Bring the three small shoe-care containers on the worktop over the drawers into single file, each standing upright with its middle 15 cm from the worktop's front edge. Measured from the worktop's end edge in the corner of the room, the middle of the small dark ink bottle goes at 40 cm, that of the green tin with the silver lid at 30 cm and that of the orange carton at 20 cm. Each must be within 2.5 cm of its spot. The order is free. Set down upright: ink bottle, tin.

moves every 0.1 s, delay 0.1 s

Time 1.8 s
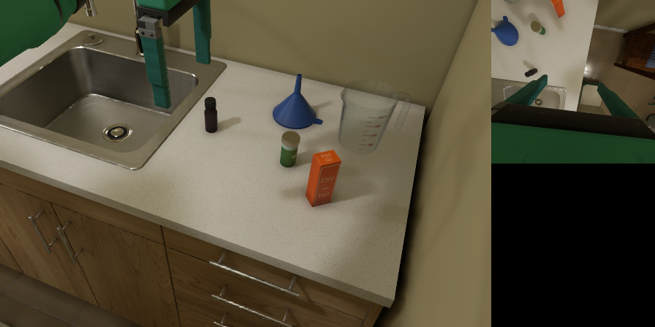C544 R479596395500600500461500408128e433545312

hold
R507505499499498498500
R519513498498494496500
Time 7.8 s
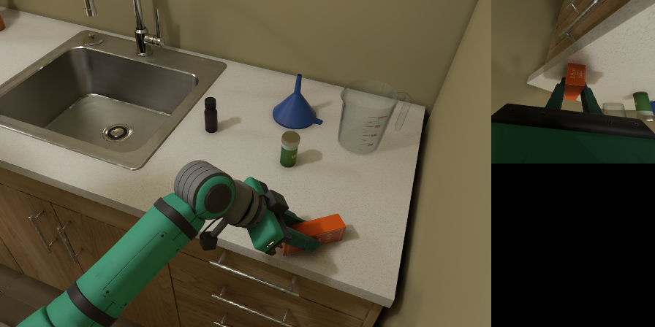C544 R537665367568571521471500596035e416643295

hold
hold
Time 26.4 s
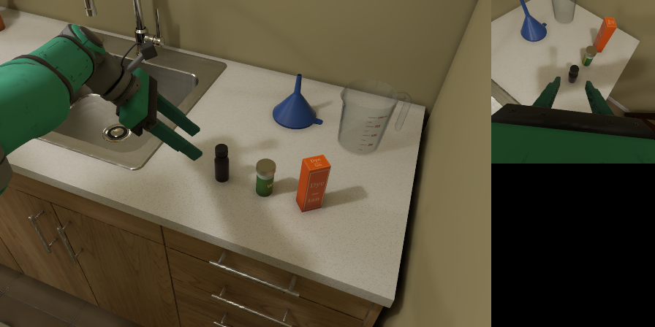C544 R478639408564576508513500401064e437555310

R489487499
hold
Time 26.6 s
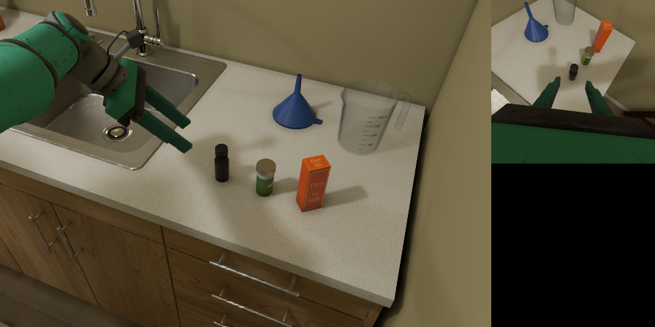C544 R475636408564576508513500401064e436553310

hold
hold
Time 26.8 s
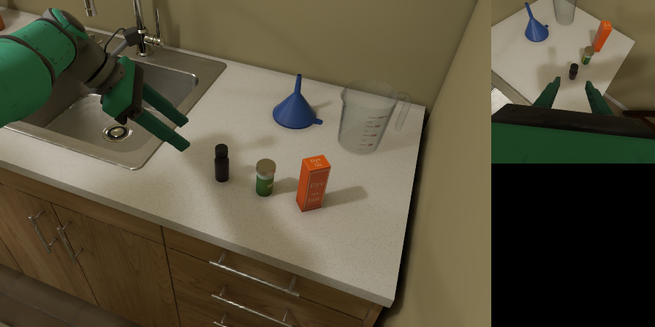C544 R475636408564576508513500401064e436553310

hold
hold
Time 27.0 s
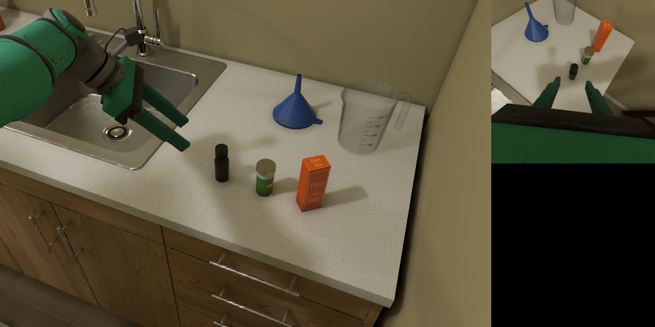C544 R475636408564576508513500401064e436553310

hold
hold
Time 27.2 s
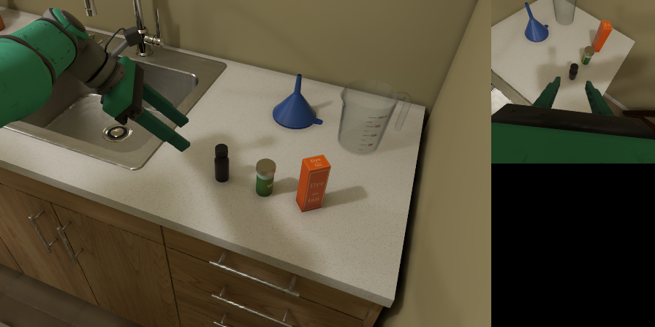C544 R475636408564576508513500401064e436553310

hold
hold
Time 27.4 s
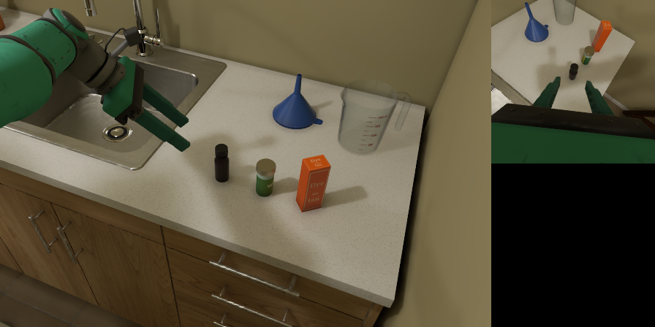C544 R475636408564576508513500401064e436553310

done
